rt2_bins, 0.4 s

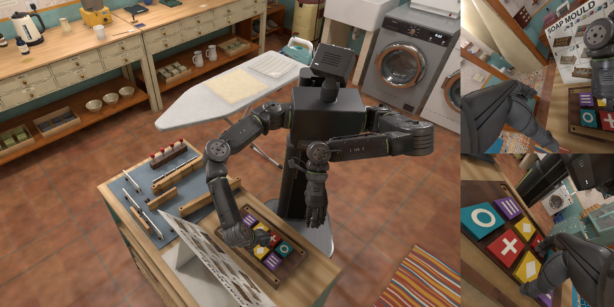R 508 -240 878, 13 16 -98, -77 64 0, 61, tips 13 2 104, 20 77 105, 6 74 105, -9 36 47, -18 35 43. L 489 -91 1092, 0 0 -100, -100 0 0, 81, tips 13 10 103, 18 -89 104, 3 -90 105, -11 -90 102, -24 -88 86. Base. Camera 1101 -272 1936, -71 -8 -70, -9 100 -2

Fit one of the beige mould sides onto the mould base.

0 128 128 165 128 128 128 149 128 138 128 128 119 129 128 121 128 128 127 132 128 127 131 128 128 128 128 128 128 0 128 128 128 128 128 128 128 128 128 128 128 128 128 128 128 128 128 128
